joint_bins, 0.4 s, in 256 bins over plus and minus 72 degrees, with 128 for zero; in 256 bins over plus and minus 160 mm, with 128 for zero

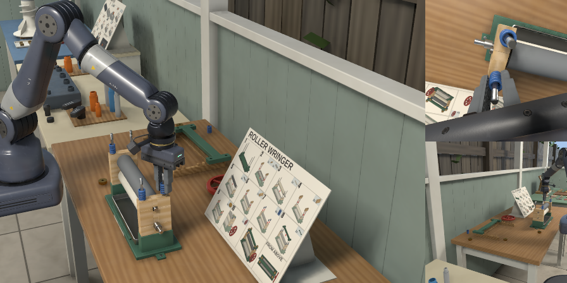R joints 46 40 80 -1 60 -76, 395 -352 191, -1 0 -100, -51 86 0, 18. Torso joints 532. Base. Camera -2 -1599 898, 36 84 -41, 92 -40 -1

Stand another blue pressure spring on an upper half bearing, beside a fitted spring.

128 129 128 128 127 128 1 128 128 128 128
